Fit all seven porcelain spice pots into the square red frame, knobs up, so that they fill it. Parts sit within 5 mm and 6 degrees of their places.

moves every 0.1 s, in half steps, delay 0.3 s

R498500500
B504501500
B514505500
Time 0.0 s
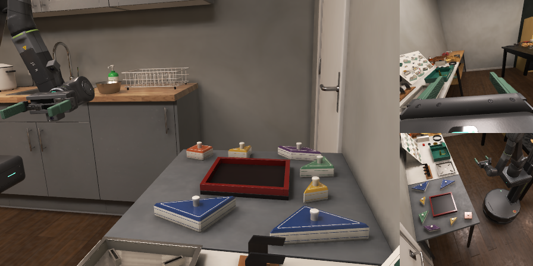C515 R403534441483507402402503518110e379446500

B527510500
B539514500
B548518500
B554520500
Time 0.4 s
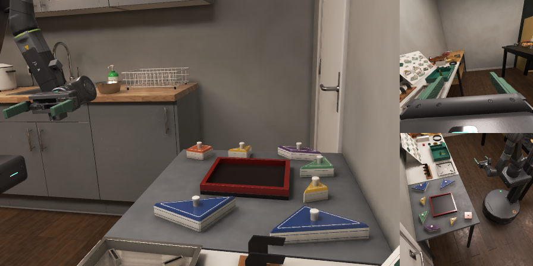C515 R406534441483507402402503518110e382446500

B557521500
B555520501
B550518501
B542515500
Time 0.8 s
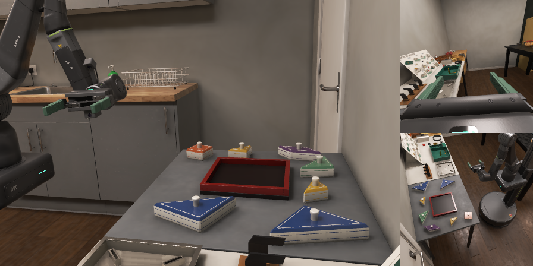C515 R429534445483507402402503518110e402446504

B532512500
B519507500
hold
hold
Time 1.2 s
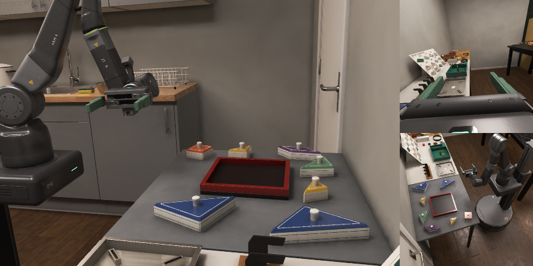C515 R451535448483507402402503518110e425446507

R496498498
hold
hold
hold
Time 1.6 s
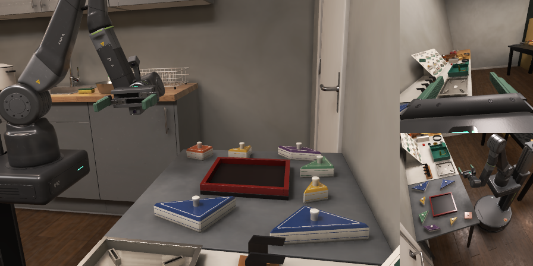C515 R453534449483507402402503518110e430446508

hold
R504504496502498500460
R510510493506494498460
R523518487510486499460
R533526482514478499500
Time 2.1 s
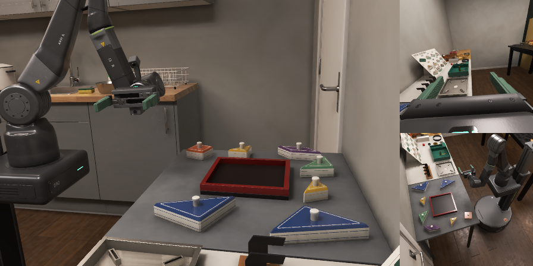C515 R454534449483507402402503518110e430446508

R543534479518472501500
R550540475520470501460
R552546475522470501468
R552552475522470501500
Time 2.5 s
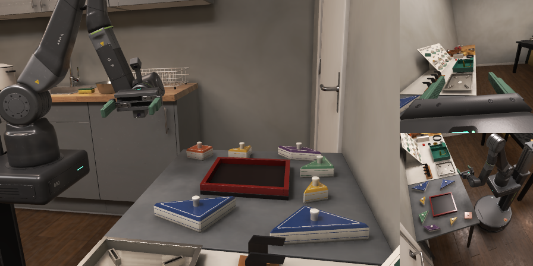C515 R458537447490512401401503511104e430446505

R552554475522468503500
R554556475522468505500
R552556475522470507500
R552556475520470507500
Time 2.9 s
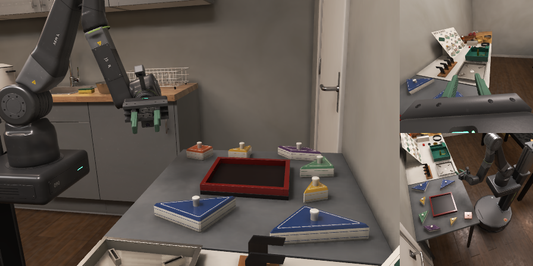C515 R470548441513529405401502487040e431447497

R552554477520470507500
R550552477520470507500
R543548481516474507500
R535544484514478507500
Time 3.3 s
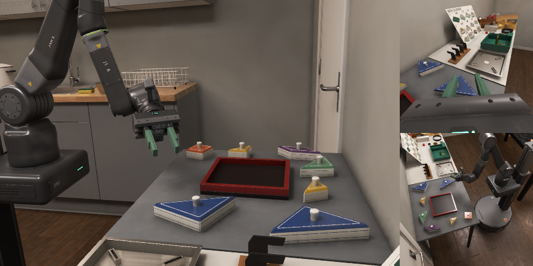C515 R481559436529542414405500468040e433450486

R527536490510482507500
R517528491508488505500
R508520497504494502500
R504512498502496500500
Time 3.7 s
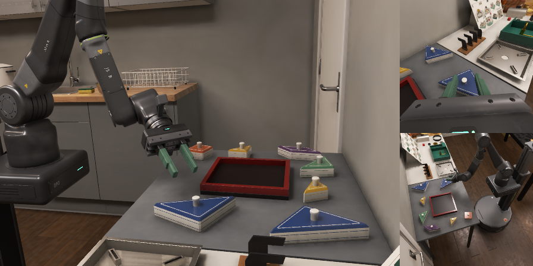C515 R491571431543554427414500450040e435454475

hold
hold
R498498502
hold
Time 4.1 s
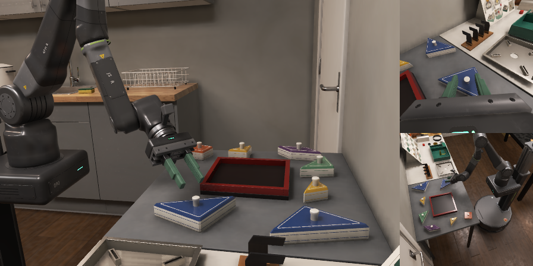C515 R495577430546559434418500443040e436457470

hold
hold
hold
R498496502
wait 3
R500508498
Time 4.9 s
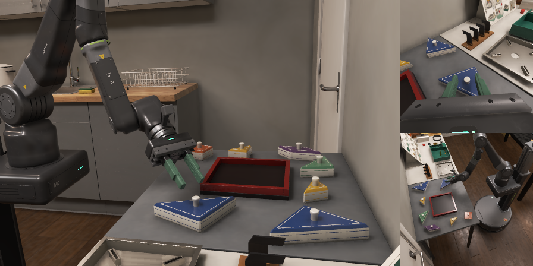C515 R495577430547559434418500443040e436456470

R502516494
R505524490
R507530488
R507528488
R505522492500500500490
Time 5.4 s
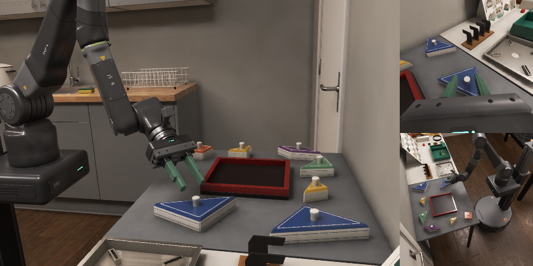C515 R495578429547559434418500443040e437458469

R502514494
R502508498
hold
hold
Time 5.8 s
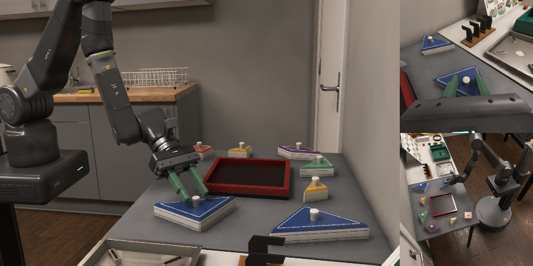C515 R497585427547559434418500443040e441463466

R498498500500500500470
hold
hold
hold
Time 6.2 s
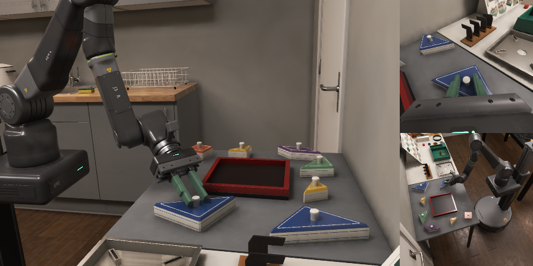C515 R497586426547559434418500443030e442464465

R500496504
R503484510500502500500
R511466523500506500500
R523448544500508500500
R534442564498508500500
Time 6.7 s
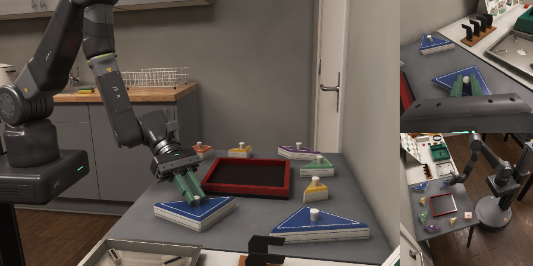C515 R497586426546559434418500443017e442464465

R543450579498508498500
R549468587500510498500
R552484590500512500500
R550494589500514500500
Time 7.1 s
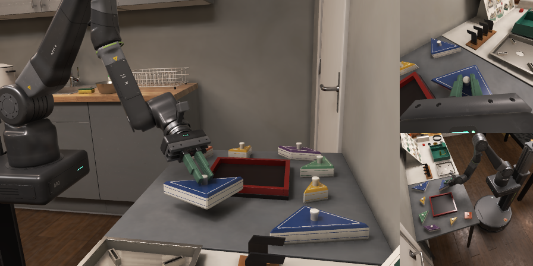C515 R502577434543559432415500447017e441458477

R548498589498514500500
R548498589498514500500
R550498589500516498500
R550498589500514498500
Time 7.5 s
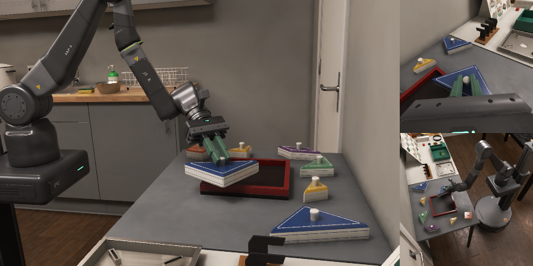C515 R515573456536559428410500456017e447459497

R549498587500514500500
R545498583500514500500
R539504575500514498500
R534508562500512498500
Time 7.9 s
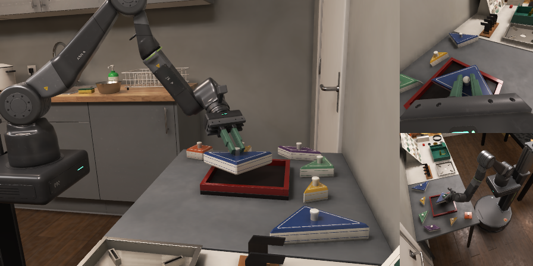C515 R526573475528559424406500466017e453466514

R525510544500508498500
R516510529500504500500
R509508517
R503506508
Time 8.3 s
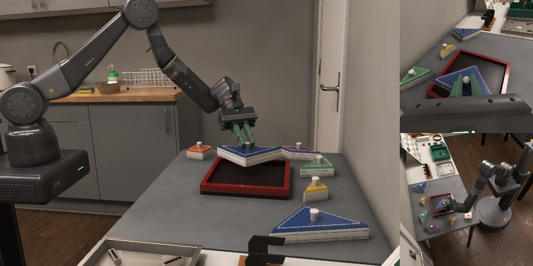C515 R535574491520559422403500475017e458476526

hold
R498498498
hold
hold
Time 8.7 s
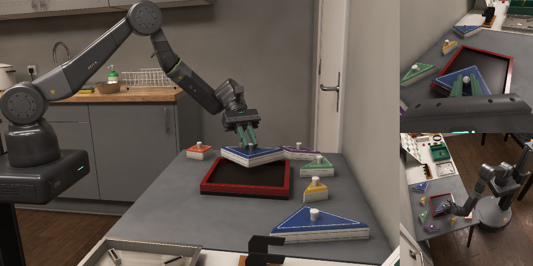C515 R537577494519559421403500476017e460480529

hold
hold
hold
R496496496
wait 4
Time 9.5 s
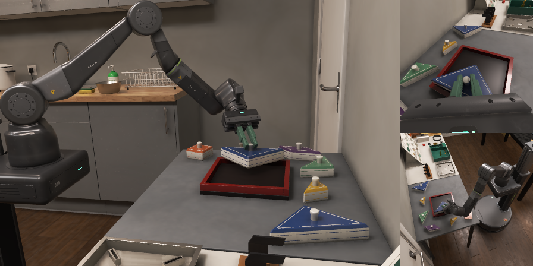C515 R537577494519559421403500476017e460480529

R498500500
R498502500
R498506500
R498508500
R498508498
R498508500
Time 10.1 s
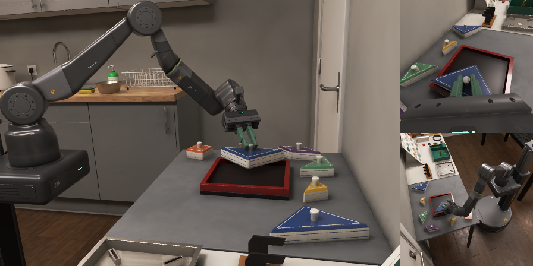C515 R537577494519559421403500476017e460480529

R498508500
R500508502
R500508502
R498508502
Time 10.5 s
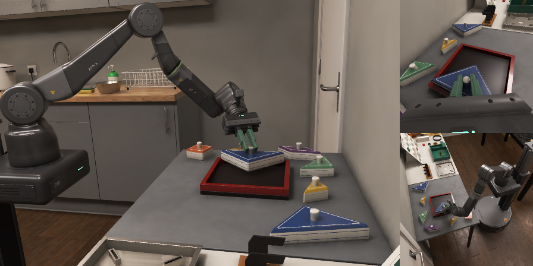C515 R537579494519559421403500476017e461482529

R498506500500500498523
R498504498
hold
hold
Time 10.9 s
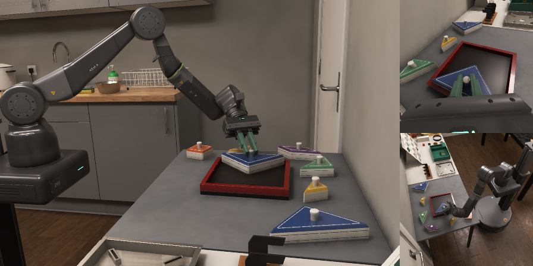C515 R537582495519559421403500476017e462484530

hold
hold
hold
hold
hold
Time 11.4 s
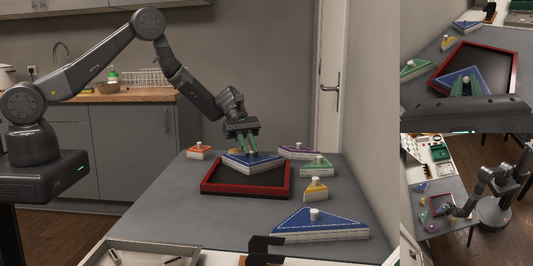C515 R537583495519559421403500476017e462484530

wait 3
R499490488500498500500
R502482474500496500500
R507474450500494500500
R512470433500490500500
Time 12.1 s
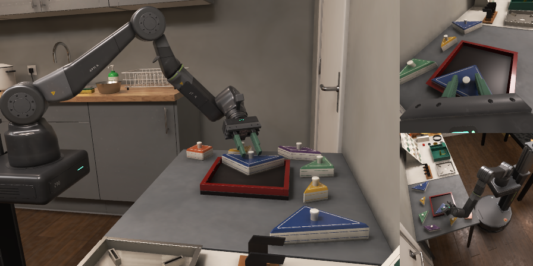C515 R537583494520559421403500476040e462484530

R514474413500488500500
R516484403498486500500
R516492399498486500500
R516496401500486498500
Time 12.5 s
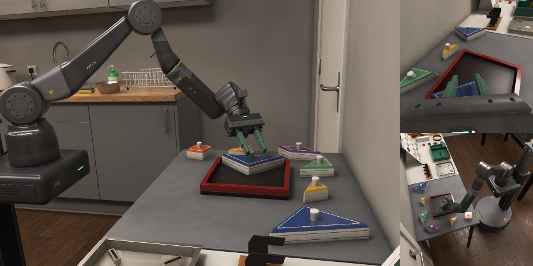C515 R539577483524559423404500470040e461480523

R516498401500486498500
R518498401500486500500
R518498401500486500500
R518496401498486498500
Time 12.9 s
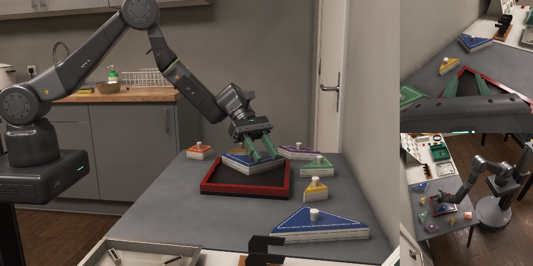C515 R544576461532558425408500461040e461477508

R516498401498486498500
R516498403500484500500
R516498405500484500500
R516498407498486498500
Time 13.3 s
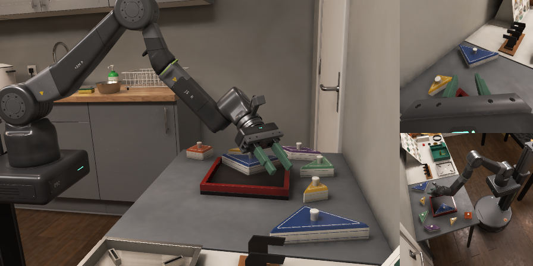C515 R548576439540557428413500452040e461478493

R513502419498488498500
R512504433500490498500
R509506450500492500500
R504506466500494500500
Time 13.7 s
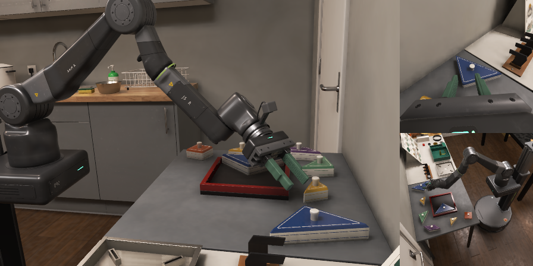C515 R552576419547557433418500442040e460480477

R501504482
R501504492
hold
hold
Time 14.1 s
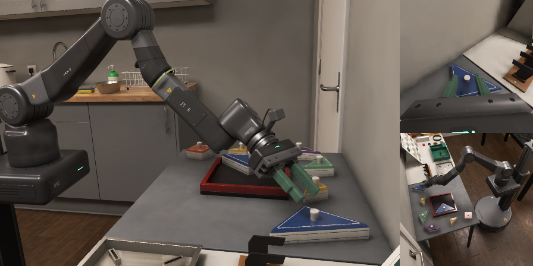C515 R554578409551557436422500438040e459484469

hold
hold
hold
R498498504
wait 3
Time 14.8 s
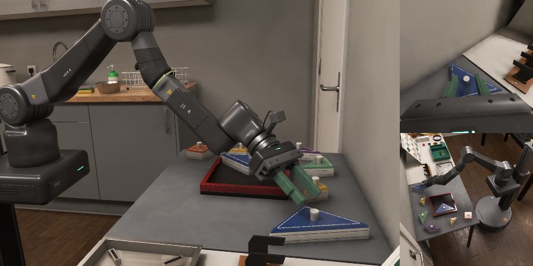C515 R554579408551557436421500438040e460485468

R502504498
R504512494
R507520490
R509522489
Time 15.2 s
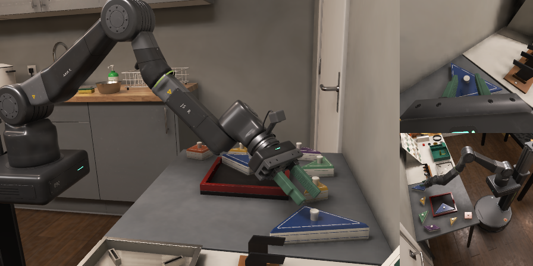C515 R554579408551557436421500438040e460485468

R509522491
R506516492500500500490
R502510496
R500504498
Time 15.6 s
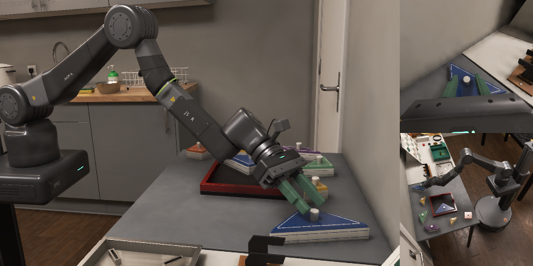C515 R556583406551557436421500438040e462489467

R500500500
hold
hold
R498498502500500500470
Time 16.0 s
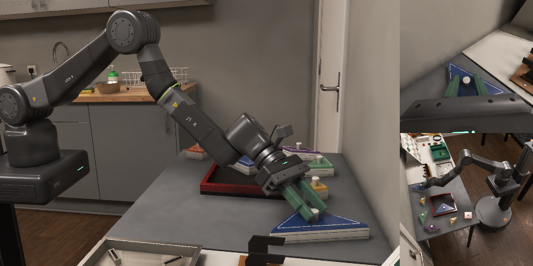C515 R557586405551557436421500438034e463492466

hold
hold
hold
R498496502
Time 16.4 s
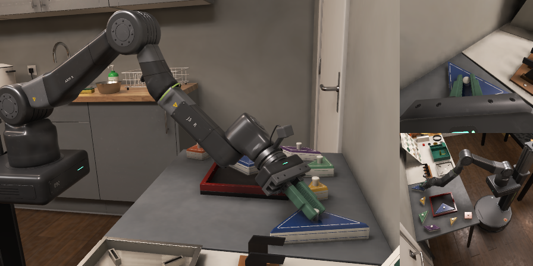C515 R557586405551557436421500438017e463492466

R497480508500496500500
R497458518500492500500
R496432532500486500500
R493422548502478504500
R492428558504472506500
R494444564505468508500
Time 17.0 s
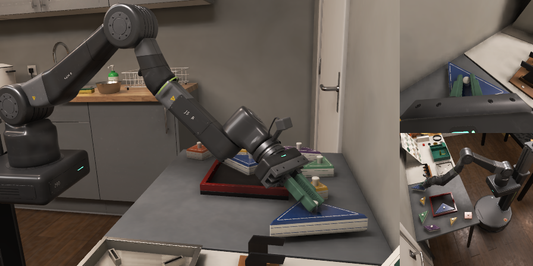C515 R557582406552558437423500436017e461489466

R494470566505466510500
R492490568507464510500
R492498568507466508500
R492496568506466504500
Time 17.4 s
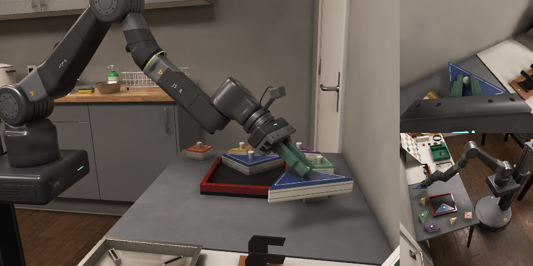C515 R556568418561562450437499422017e454474471

R492500568506466502500e491484511
R492498566506466500500e493488514
R492498570504466498500
R490498567502466496500
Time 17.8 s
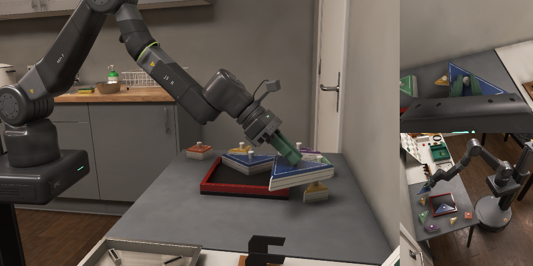C515 R554567434568568473463500407017e450468474

R490498567500466494500
R492498568501466492500
R492498568501466490500
R490498565499466490500
